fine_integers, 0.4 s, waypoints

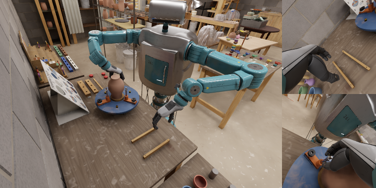R 377 -148 165, 0 0 -100, -84 54 0, 23, tips 15 28 125, 24 66 125, 6 66 126. L 477 300 172, 0 -1 -100, -92 39 0, 64, tips 15 -7 124, 24 -86 126, 6 -86 126. Base. Camera 910 509 706, -61 -50 -61, -65 76 3
37674,-14813,16485,15082,-27553,-1,2319,1499,2784,12482,2422,6596,12535,647,6609,12566,47690,30025,17233,17292,-26131,117,6411,1502,-699,12447,2401,-8600,12555,598,-8620,12553,0,0,0

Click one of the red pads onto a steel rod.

37366,-15499,19833,15001,-27561,57,6197,1492,838,12493,2425,8571,12544,650,8585,12571,47679,30019,17285,17362,-25994,57,6383,1482,-762,12447,2399,-8621,12555,595,-8673,12554,-28,16,0
